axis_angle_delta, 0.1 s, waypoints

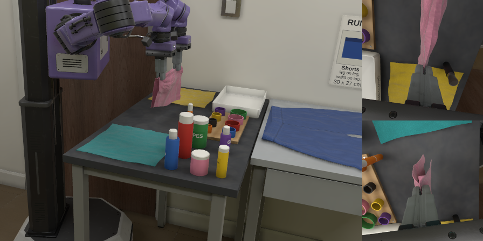R 351 -163 175, 5 -1 -100, -94 35 -5, 3. L 411 -1 174, 5 -2 -100, -93 35 -5, 2. Base. Camera 356 -1542 517, 5 94 -34, 100 -3 7

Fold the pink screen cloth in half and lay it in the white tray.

right position: 0.0 0.0 0.0; rotation: -0.95 0.03 -0.32 0.1; gripper: 0.1
left position: 0.0 0.0 0.0; rotation: 0.59 0.81 0.05 0.3; gripper: 0.1
base: 0.0 0.0 0.0
